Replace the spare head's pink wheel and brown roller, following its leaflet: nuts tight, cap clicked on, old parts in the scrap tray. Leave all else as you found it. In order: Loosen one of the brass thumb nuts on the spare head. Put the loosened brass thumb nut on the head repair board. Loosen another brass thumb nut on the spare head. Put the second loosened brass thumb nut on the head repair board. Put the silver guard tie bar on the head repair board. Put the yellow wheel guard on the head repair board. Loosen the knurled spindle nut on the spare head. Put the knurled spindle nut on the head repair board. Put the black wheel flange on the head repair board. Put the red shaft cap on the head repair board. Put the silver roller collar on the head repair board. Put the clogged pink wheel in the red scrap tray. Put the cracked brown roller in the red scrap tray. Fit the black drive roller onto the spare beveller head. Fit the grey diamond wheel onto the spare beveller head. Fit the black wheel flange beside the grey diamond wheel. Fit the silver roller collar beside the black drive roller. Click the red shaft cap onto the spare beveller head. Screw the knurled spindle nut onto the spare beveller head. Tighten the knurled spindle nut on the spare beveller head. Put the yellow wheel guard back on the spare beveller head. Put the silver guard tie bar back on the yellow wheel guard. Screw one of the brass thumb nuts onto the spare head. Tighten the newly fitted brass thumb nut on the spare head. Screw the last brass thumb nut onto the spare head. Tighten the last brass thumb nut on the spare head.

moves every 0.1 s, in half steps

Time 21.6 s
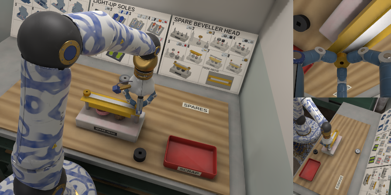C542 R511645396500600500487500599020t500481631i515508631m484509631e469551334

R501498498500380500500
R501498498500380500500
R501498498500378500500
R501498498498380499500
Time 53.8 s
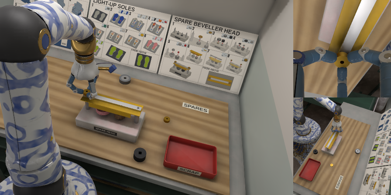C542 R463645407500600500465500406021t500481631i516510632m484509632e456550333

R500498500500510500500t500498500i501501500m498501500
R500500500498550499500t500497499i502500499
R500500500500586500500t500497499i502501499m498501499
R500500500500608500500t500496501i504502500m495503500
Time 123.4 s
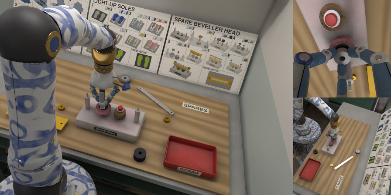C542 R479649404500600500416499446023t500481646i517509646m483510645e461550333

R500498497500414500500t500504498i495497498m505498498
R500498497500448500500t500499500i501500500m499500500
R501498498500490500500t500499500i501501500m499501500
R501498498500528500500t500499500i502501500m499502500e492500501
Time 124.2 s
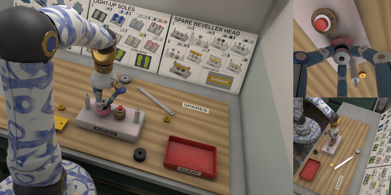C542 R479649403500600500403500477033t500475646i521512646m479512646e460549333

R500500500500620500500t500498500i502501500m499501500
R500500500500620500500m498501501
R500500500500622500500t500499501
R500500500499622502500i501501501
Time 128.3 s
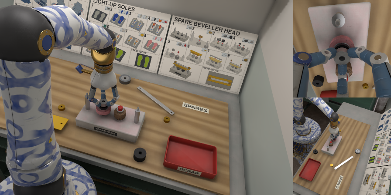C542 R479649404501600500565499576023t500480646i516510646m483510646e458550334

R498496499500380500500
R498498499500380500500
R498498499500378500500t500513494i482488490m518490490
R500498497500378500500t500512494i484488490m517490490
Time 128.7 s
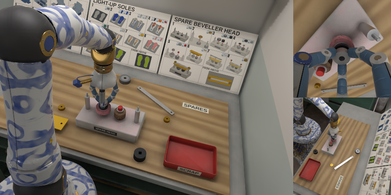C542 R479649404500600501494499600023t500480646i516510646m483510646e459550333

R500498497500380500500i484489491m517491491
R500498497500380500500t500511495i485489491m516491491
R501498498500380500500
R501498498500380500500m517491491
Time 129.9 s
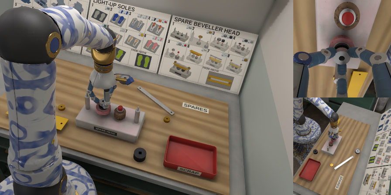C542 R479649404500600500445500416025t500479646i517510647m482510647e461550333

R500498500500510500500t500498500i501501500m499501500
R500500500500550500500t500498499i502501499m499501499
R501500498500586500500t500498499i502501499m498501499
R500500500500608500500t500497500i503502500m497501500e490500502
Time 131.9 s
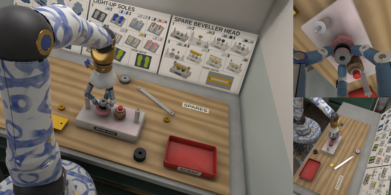C542 R479649404501600500598500518037t500474646i523513647m477514647e457550334

R500500500500622500500
R500500500500620500500
R501500498500620500500
R501500498500620500500
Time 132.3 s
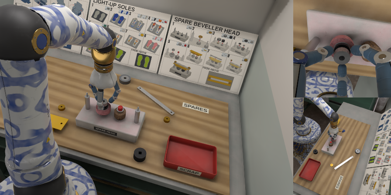C542 R479649404500600500583500444037t500474646i523513647m477514647e456550334

R500500500500616500500
R500498500500598500500t500504501i495497500m505497500
R500498500500570500500
R500500500500542500500t500504501i495497500m505497500
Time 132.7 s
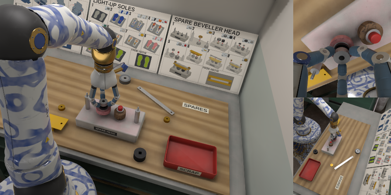C542 R479648403500600500527500404031t500476647i520511647m480512647e455550334

R500500500500518500500t500505498i493496497m506496497
Rt500513495i483491492m516491492
Rt500513494
Rt500510496i488493494m513492494
R500498500500490500500m511493495
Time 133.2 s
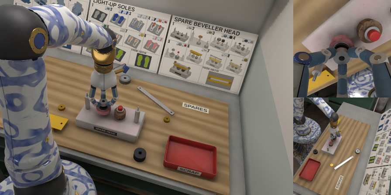C542 R479649403500600500519500402023t500480646i516509646m483510646e455550334

R500498500500474500500t500508497i490494495m510493495
R500498500500446500500t500507497i491494496m509494496
R499498502500414500500i492494496m509495496
R499498502500392500500
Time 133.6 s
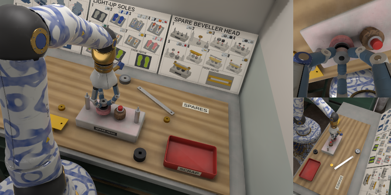C542 R479649404500600499554500416024t500479646i516510646m483510646e455550334

R500498500500384500500i491493495m510494495
R498498499500380500500t500508497i490493495m511494495
R498498499502378501500i490492495
R498498499502378501500
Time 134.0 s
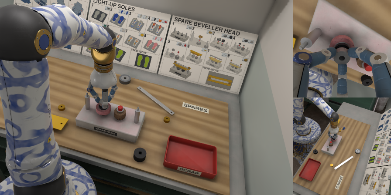C542 R479649404500600500599500487024t500480646i516510646m483510646e457550334

R498498499500380500500t500507497i491493495m510494495
R498498499500380500500t500506497m509494495
R498498499500380500500t500505498i492494496m508494496
R498498499500378500500i493494496m508495496
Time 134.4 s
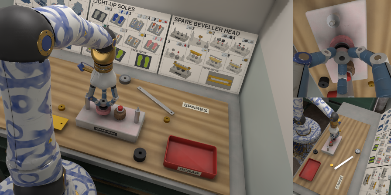C542 R479649404501600500573499568024t500480646i516510646m483510646e458550333

R498498499500378500500t500507497i491492495m510494495
R501500498500380500500
R501500498500380500500
R498498499500380500500i490493495m510493495
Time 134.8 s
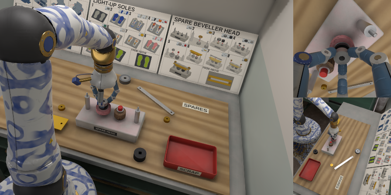C542 R479649404500600501494499600024t500480646i517510646m483511646e459550333

R498498499500380500500t500508496i489492494m511493494
R500500500500380500500
R501500498500378500500m512493494
R501498498500378500500t500511495i486490492m515491492
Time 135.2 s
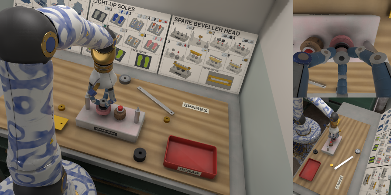C542 R479649404500600501419499559024t500479646i517509646m483510646e459550333

R501498498500380500500t500514494i482488489m518489490
R501498498500380500500t500515493i481488488m519488489
R501498498501380498500
R501500498501382498500i482488489
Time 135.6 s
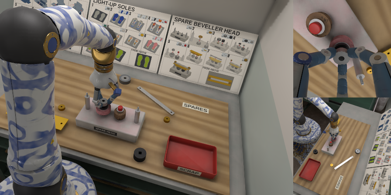C542 R479648404499600500403499475023t500480646i516509646m484510646e460550333

R500500500500384500500
R502500501500400500500
R502498501500430500500
R500496500500458500500
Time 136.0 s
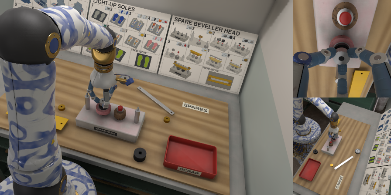C542 R479648403500600500442499418023t500480646i516509646m484510646e461550333

R500494500
R500492500t500513495i486489492m515490492
R500488500t500510496i489491494m512492494
R500490500
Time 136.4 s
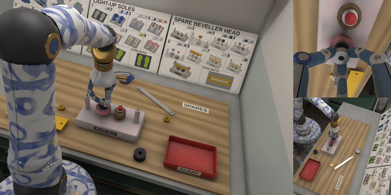C542 R479647404499600499449499414023t500479646i516509646m484510646e461550332

R500494500i489492494
Ri488492494
Rt500512495i487491493m513491493
Rt500514494i485490492m515491492
Ri485490491m515490492
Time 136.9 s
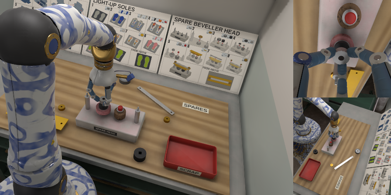C542 R479646404499600499448499414023t500479646i516509646m483509646e461549332

hold
R500502500t500513494i486491492m514491492
hold
hold
hold
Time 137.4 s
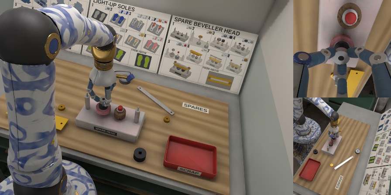C542 R479646404499600499448499414023t500479646i516509646m483509646e461550332

R499484502
R493468505500504500500
R480456514501516498500
R465454525500530500500
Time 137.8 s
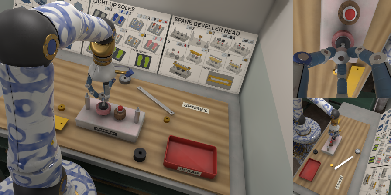C542 R478642404500600500446499416023t500479646i516509646m483509646e460549331

R445466540500550500500
R429486552500570500500e479508537
R419508560500582500500
R417526560500586500500
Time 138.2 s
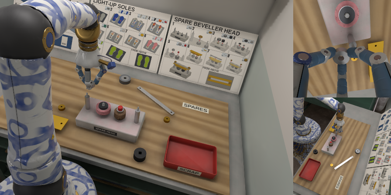C542 R463637415500600500413500451023t500479646i516509646m483509646e456551337

R426544555502588501500i487490492m514490492
R430560551502588501500
R439574543502588501500
R450582536502586501500
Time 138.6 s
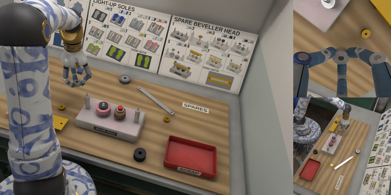C542 R448649426500600500401500513023t500479646i516508646m483509646e450556350

R465584525502572501500
R477582517502554501500
R491570508502532501500
R497554503502516501500
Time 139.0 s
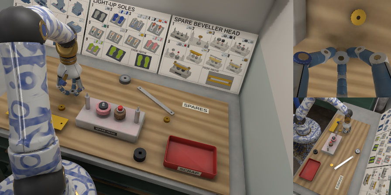C542 R442665430500600499413500550023t500479646i516508646m483509646e444562360

R500538500
R501526498
R501514498
hold
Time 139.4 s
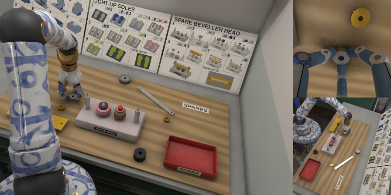C542 R442672430499600500415499553023t500479646i516509646m483509646e444564362

Rt500515493i486489491m515489491
Ri485488491m516489491
Rt500512495i488491493m512492493
Rt500504498i496497498m504497498
Rt500499500i501500500m499500500
Rt500498500i501501500m499501500
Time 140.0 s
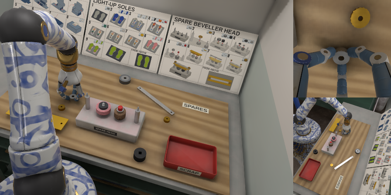C542 R442672430499600500415499553026t500478646i517509646m482510646e444564362

Rt500498500i501501500m499501500
Rt500497500i502501500m498501500
Rt500496500i504502500m497502500
Rt500495501m496502500
Ri504502500
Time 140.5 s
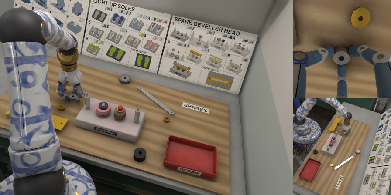C542 R442672430499600500415499553033t500475646i521511646m479512646e444564362

Rt500496501i502501500m498501500
Ri500499500m500499500
R500486500i499499500m501499500
R500470500e495490485
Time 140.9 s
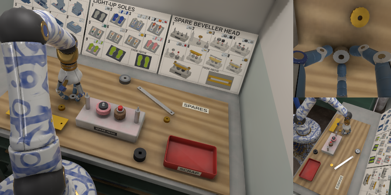C542 R442670430499600500415499553036t500471647i521511646m478512646e444563362

R501452498t500501500i501501500m499501500
R500442500t500502500
R500444500i502502501
R500454500m499501501
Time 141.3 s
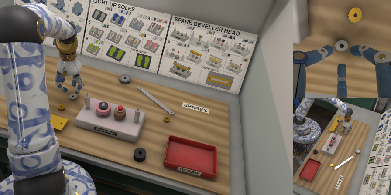C542 R442659430499600501415499553036t500473647i523512646m477513646e444560357

R500474500
R500490500
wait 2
Rt500497501i503502501m498502501
Rt500484505i514508504m486508504
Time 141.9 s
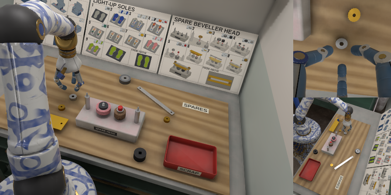C542 R442657430499600500415499553038t500473647i524513647m476513647e445559356

Rt500468505i531518504m469518504
Rt500455500i540524500m459523500
Rt500460496i535520496m465520496
Rt500476495i521512495
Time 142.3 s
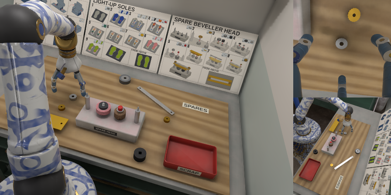C542 R442657430499600500415499553116t500434651i557533651m443533651e445559356

hold
hold
hold
R500492500t500510499i496498499m504498499
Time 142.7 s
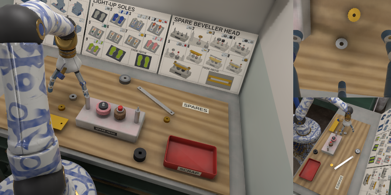C542 R442657430499600500415499553142t500418647i571541647m429541647e445559356

R500484500500502497500t500513500i491495500m509495500
R501478498i490495499m509495499
R501474498498506499500t500508500i491495500m509495500
R505468497499512502500t500506500i491495500m509495500
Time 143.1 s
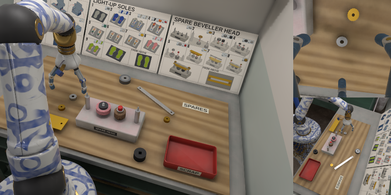C542 R442653430501600500416500555122t500432647i560535647m440535647e445559354

R508464494500516500500i490494500m510494500
R513460490500524500500t500504500i490494500m509495500
R518458489500532500500t500506500i490494500m509495500
R524460484500538500500t500507500i490494500m510495500
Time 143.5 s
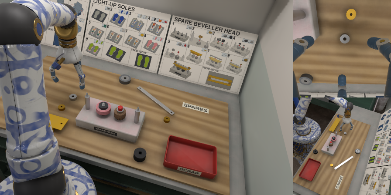C542 R445645428500600500427500568100t500439647i548528647m451529647e446556350

R530464478500540500500t500508500i490494500m510494500
R533470473499540502500t500508500i490494496m510494498
R540476471497542500500t500508499i490494491m510494493
R546484468498544499500t500508499i490494488m510494489
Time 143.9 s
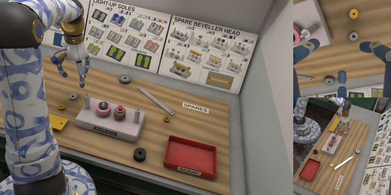C542 R452638423500600500451500587074t500449647i535520643m463521645e449553344

R548490465500546500500t500509498i494496492m510494488
R547496464500546500500t500511493i496498494m504498494
R548500465498546499500t500512490i497499497m503498496
R547504467498546499500t500512490i499500500m500500499
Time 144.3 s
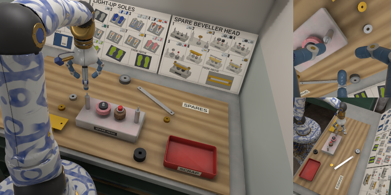C542 R461637416500600500478500598054t500460642i528516634m472516634e453551338

R547508467500544500500t500508498i495497497m506497496
R544510467499540502500t500497502i499499499m501500499
R539510470497534500500t500499499
R534510476498526499500t500502497i498499500m501499500
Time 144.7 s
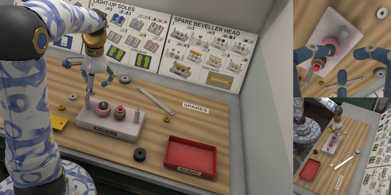C542 R471639409499600500509500600045t500466638i525515632m475515632e456550333

R530510478500518500500t500508496i492495496m508495496
R526508482500510500500t500502497i501501501m499500501
R520508486498506499500t500499498
R516508487
